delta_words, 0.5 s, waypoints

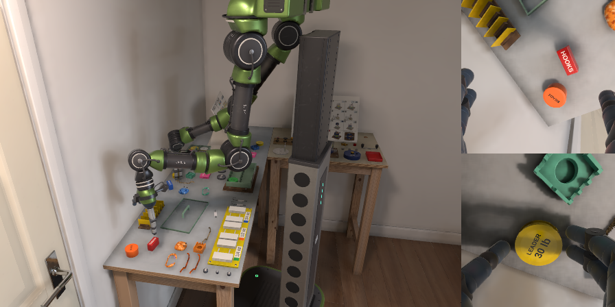R -294 875 1628, 0 100 0, 34 0 -94, 59, tips 0 -39 146, 12 37 147, -12 38 147. L -321 750 1068, -20 94 28, 55 34 -77, 126, tips 0 75 145, 12 -74 147, -12 -74 147. Base. Camera 893, 0 42 91, 100 1 0

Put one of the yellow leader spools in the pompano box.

R right 0 close 12t500507500i500493500m500493500 L right 0 B500500500
